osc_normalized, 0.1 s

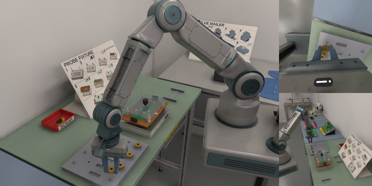R 469 313 63, 0 1 -100, 99 11 0, 26. Base. Camera 204 920 725, 23 -84 -48, -97 -26 0

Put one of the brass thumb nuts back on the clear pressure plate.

[-0.025, -0.160, 0.054, -0.004, 0.005, 0.194, 0.61, 0.000, 0.000, 0.000]
